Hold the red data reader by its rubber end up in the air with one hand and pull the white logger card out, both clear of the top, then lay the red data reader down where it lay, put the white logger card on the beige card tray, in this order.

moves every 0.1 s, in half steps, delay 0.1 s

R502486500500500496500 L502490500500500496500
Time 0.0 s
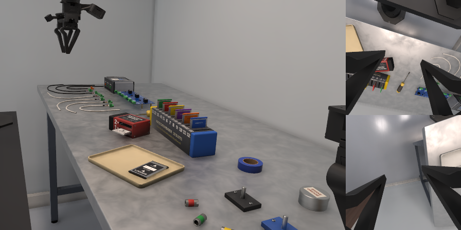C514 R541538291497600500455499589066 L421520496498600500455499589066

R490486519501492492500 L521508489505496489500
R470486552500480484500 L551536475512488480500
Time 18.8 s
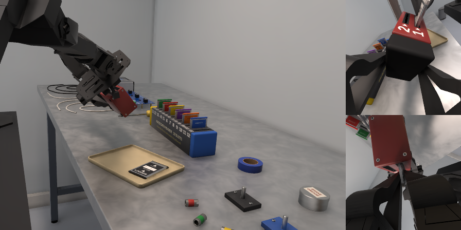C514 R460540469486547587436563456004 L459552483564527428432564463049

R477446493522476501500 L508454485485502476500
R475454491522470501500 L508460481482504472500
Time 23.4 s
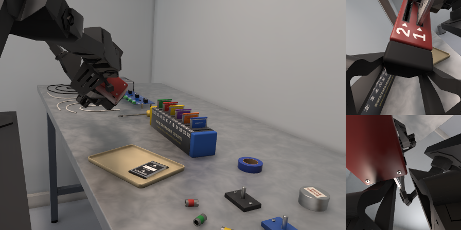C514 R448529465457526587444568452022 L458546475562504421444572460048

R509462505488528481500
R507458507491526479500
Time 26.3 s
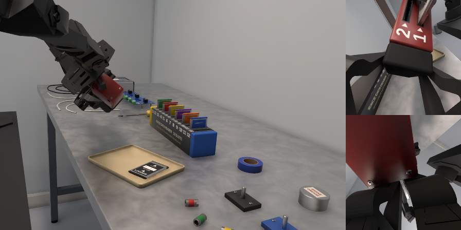C514 R447532467471538588443567452004 L457548473559506419441572463048

R448460504500502496500 L506490503498496498500
R444458507499504494500
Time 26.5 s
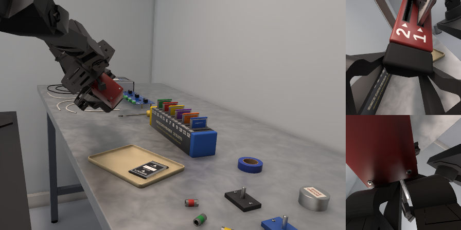C514 R447532467471539588442566452004 L457548472559506419441572463048

R441454509501502494500
R439454510501500494500
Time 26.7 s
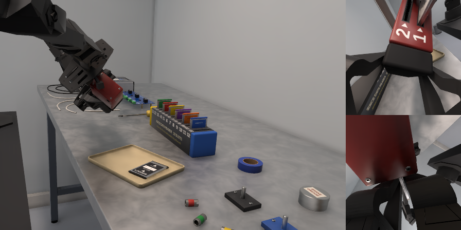C514 R446532467474542587441565452004 L457548472559507419441571463048

R441460509501500496500 L505486505498498496500
R441462511501498496500 L505484505
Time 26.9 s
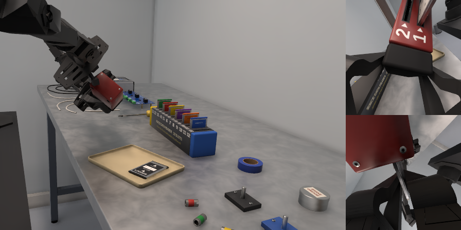C514 R443531468476543587441565452004 L457549472559507420441571463048

R439462512502496498500
R437456514504496498500 L504480503
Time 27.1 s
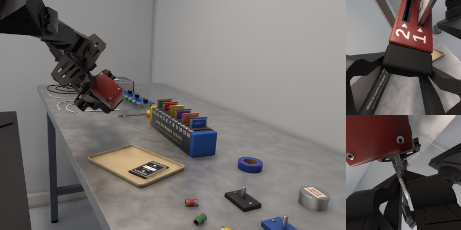C514 R442531468479545587441565452004 L457549472559507420441571463048

R439454512504496500500 L504480500497500494500
R439450510
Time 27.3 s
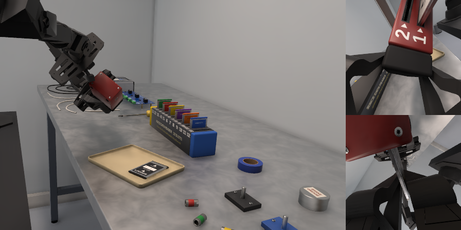C514 R441530470480546586441565451004 L457549472559507420440571463048

R442450505
R452456502
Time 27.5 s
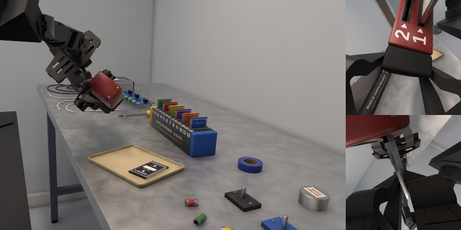C514 R439529470480547586441565451004 L457549472559507419440571463048

R470460502
hold
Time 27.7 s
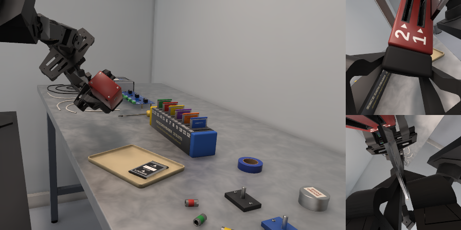C514 R434528470478547585442564450004 L457549472559507419440571463048

hold
L509484511511492491500
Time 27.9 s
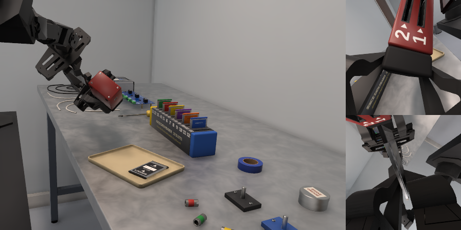C514 R432528470478547585443564449004 L457549472559507419440571463048

L513488521524486485500
L516488530534480482500
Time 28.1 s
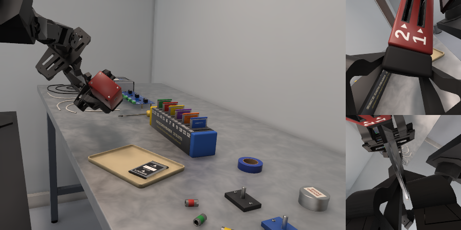C514 R433528470478547585443565449004 L457549473559508420441572463048

L519478536538478479500
L521474540539476477500
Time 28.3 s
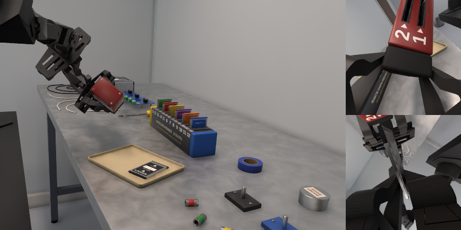C514 R433528470478547585443565449004 L458552474563514423444576468048

R506464501508502501500 L521474542541476477500
R532472498505510495500 L521474540541476477500
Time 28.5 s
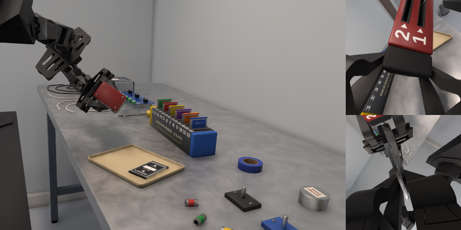C514 R433528470478547585443565449004 L459552477568520429449582474048

R564480492503518492500 L521474538540476479500
R589488485501524488500 L520476534539476477500
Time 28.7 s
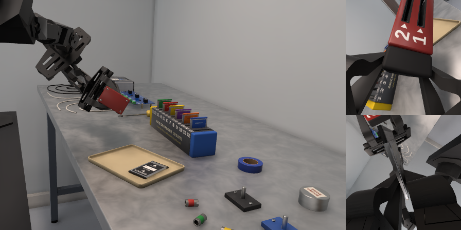C514 R433528471478547586443565450004 L461553481573525436454587481048

R606480479502528484500 L520478532539478477500
R610470474502528482500 L520482532539478477500
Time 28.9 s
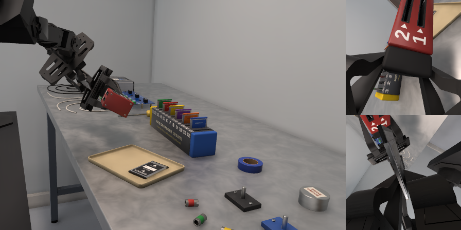C514 R438533470484551585442565451004 L462554484578529444459591489048

R605470469502526482500 L520482532538478479500
R596478462500522480500 L520484532537476477500
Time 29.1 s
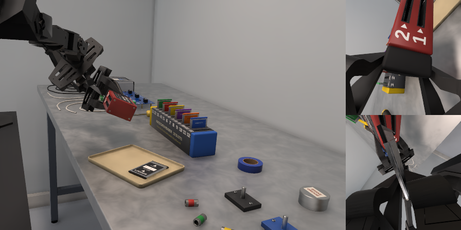C514 R446536468494553584441566454004 L463555487582532452463593499048

R589486457500522480500 L520486532537476477500
R585494453497520478500 L520488532537476477500
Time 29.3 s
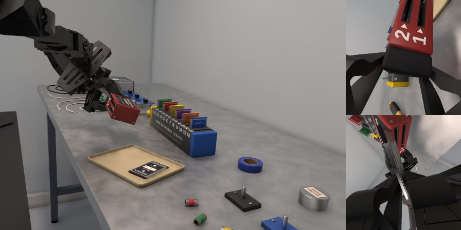C514 R454539466502556583441567455004 L465557490586533461467594508048

R576502450495518478500 L522494534536476479500
R568508449493516477500 L520502532532478482500
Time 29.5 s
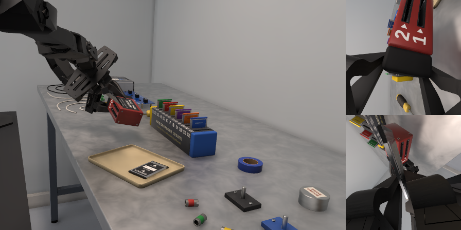C514 R460543462509559580442569457004 L466557492590532470472594518048

R562510448493516477500 L518512528529480486500
R554514447491514477500 L515514522523484487500
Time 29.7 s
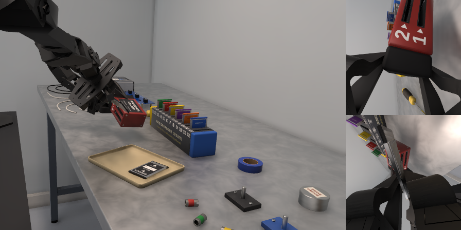C514 R466548458516562577443570456004 L467558495593531479475593527048

R547516444491512477500 L512516515517488488500
R543520444489510477500 L509516507
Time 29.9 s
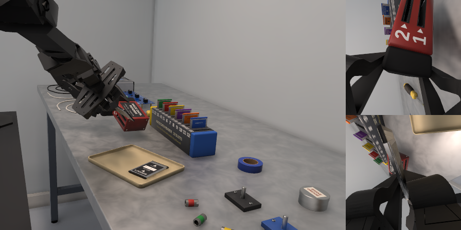C514 R470553454523564573446571455004 L468561497594531486475591533048

R537524443489508475500 L508512501503496492518
R531526444487506475500 L506506497
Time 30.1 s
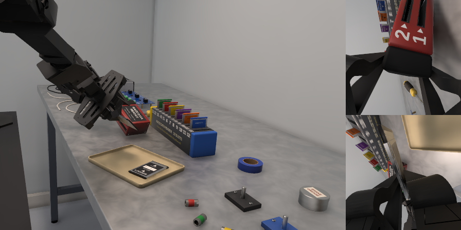C514 R473558449529566569448571453004 L469564498595530490475590536048

R524522449489506475500 L505500495
R512504464494502481500 L505496493500504498500
